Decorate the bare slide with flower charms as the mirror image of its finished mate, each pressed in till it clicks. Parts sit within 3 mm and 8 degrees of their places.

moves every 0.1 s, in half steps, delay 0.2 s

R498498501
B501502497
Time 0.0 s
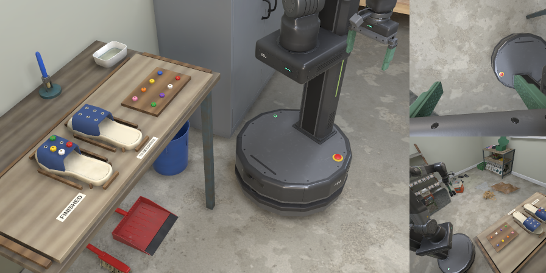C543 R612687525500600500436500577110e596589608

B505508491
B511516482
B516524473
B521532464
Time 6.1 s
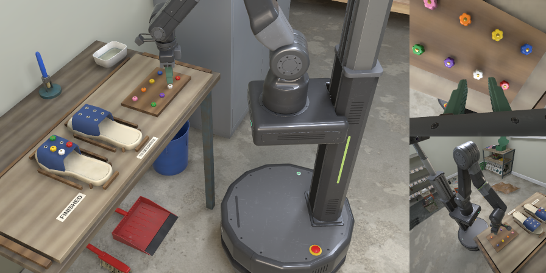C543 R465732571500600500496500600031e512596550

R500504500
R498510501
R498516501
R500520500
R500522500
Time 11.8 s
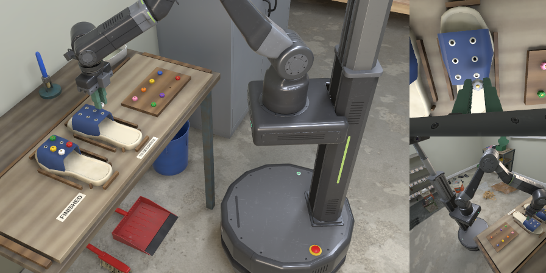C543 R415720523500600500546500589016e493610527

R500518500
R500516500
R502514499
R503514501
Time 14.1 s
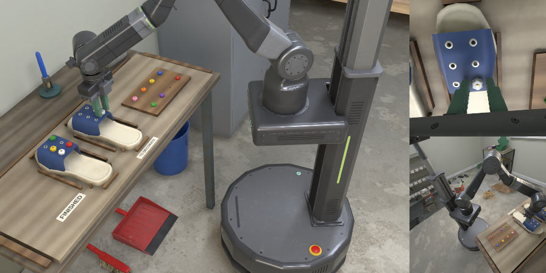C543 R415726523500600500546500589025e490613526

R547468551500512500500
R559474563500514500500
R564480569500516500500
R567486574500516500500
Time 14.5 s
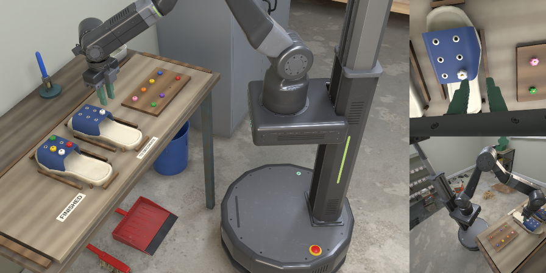C543 R421719530500600500551500586029e497606531

R568490576502516499500
R569494573502516499500
R569500573500516500500
R569504573499514498500
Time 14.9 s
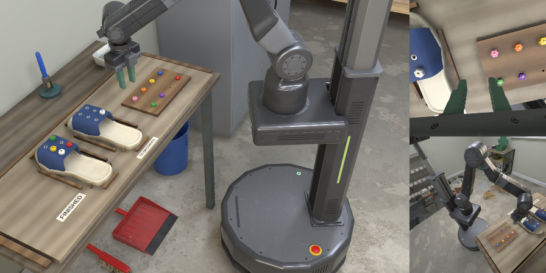C543 R436715546500600500561500579032e508599538

R567510574502514499500
R567514574502516499500
R568522572502516499500
R564530569500516500500
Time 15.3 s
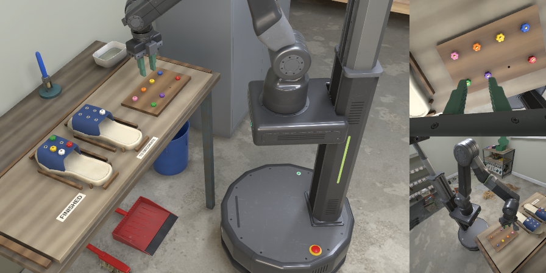C543 R451717562500600500570500571032e516594545

R558538561500516500500
R550544552502516499500
R537544537502514499500
R523538524502510499500
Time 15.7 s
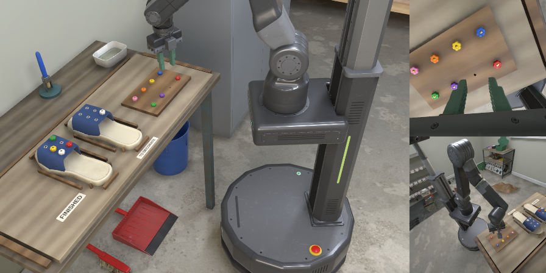C543 R465723577500600499579501562032e519594552

R514528513502508499500
R508518507
hold
hold
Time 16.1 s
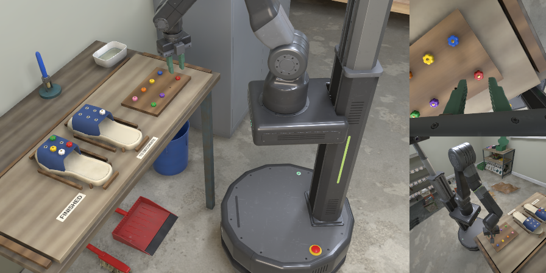C543 R470732584500600500584500555032e514596556

hold
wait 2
R501500497
hold
hold
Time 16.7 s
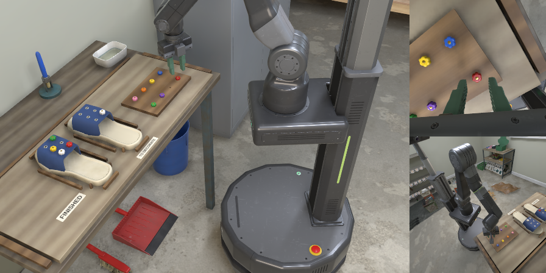C543 R471733584501600500584499554032e513597557

hold
R502512499
R501524497
R499528498
R502526499
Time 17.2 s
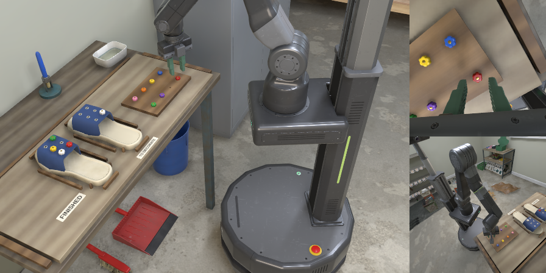C543 R471734584501600500584499554032e512597557

R503518501
R502508499
R502502499
R502500499
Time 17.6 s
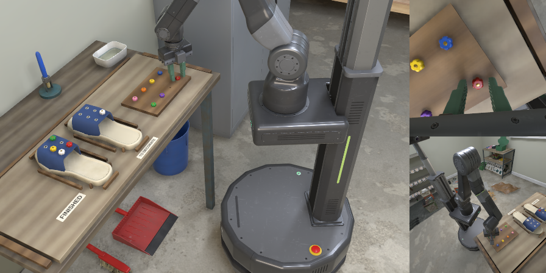C543 R471740584501600500584499554032e507600558

R502500499499500503468
hold
R502498499500500500500
hold
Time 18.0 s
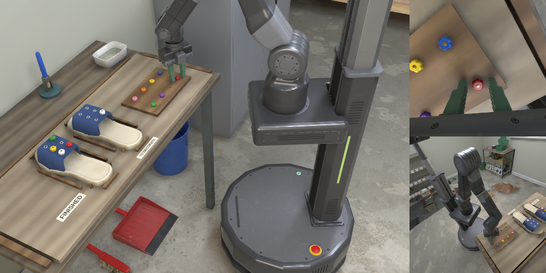C543 R470740583500600500584500554032e507600558

hold
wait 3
R500488500
R499476498
R494462490500498500500
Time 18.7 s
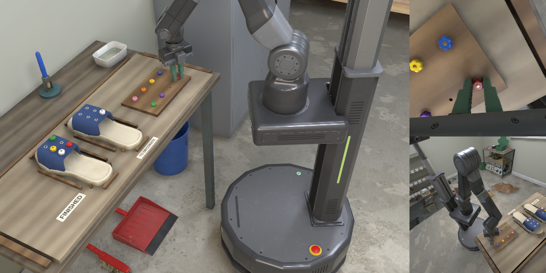C543 R471740583500600500584500554016e507600558

R482450476500494500500
R466444457500488500500
R452444440500484500500
R439452429500484500500
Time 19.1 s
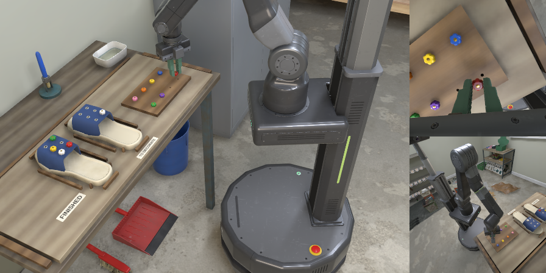C543 R468732581500600500583500556016e513597555

R436462424500484500500
R434470420498484501500
R431474419498484501500
R430480418498484501500
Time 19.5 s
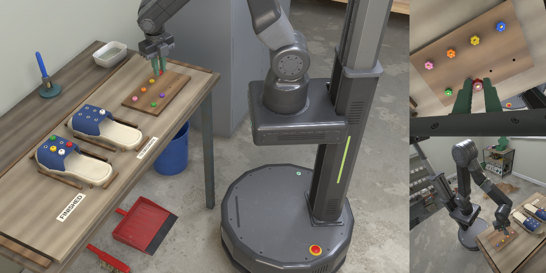C543 R456722566500600501575499566016e515595547

R430486418498484501500
R430490418500484500500
R430492418500484500500
R430496418498484501500
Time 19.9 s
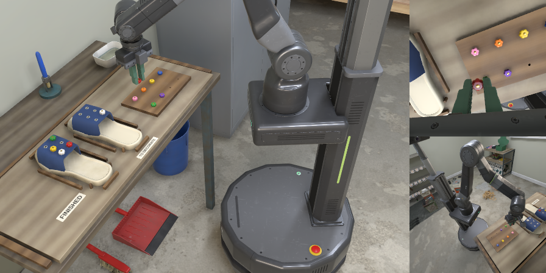C543 R440717548500600500566500575016e509598539

R431500419498484501500
R436504424498484501500
R442508430498484501500
R454510443498486501500
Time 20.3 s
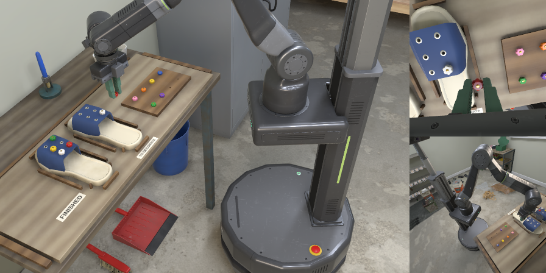C543 R424717530500600500557499582016e500605531

R467510461500490500500
R480506477501492502500
R490504487
R497502495498498501500
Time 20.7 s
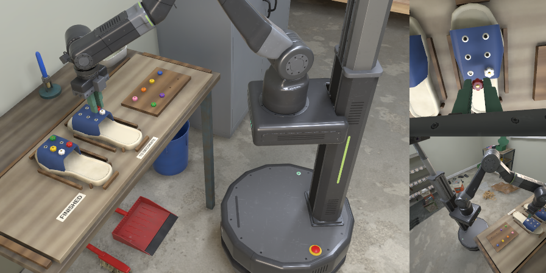C543 R413719517501600500548500588016e492612524

R500500500
hold
hold
hold
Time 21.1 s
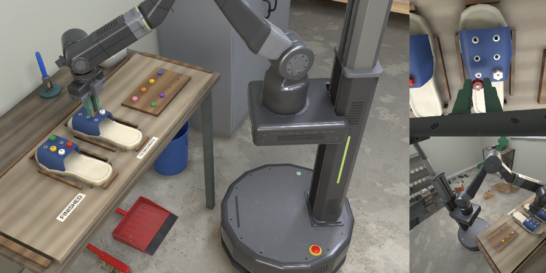C543 R411720515500600500546500589016e490614523

hold
hold
R502498503
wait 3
R503508501
R503516501
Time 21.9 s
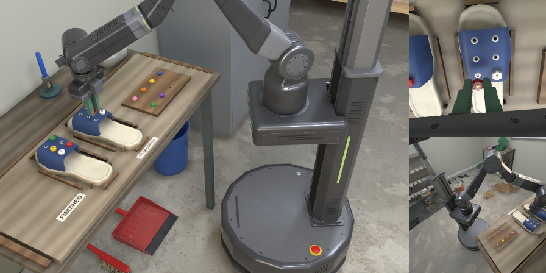C543 R411720515500600500546500589016e491614523

R503518501
R501516502
R501514502
R503512501
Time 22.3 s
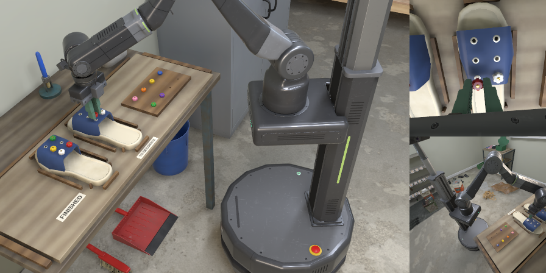C543 R411723515500600500546500589016e489615523

R503512501
R503514501
R503516501
R503516501
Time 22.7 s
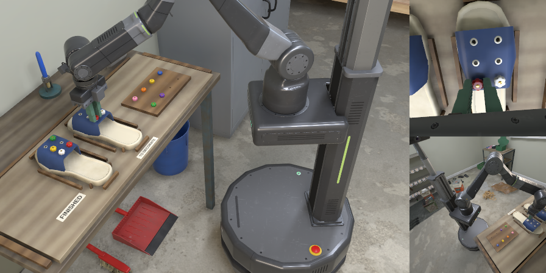C543 R411726515500600500546500589016e488616522

R503518501
hold
hold
R503508501
R503502501500500500510
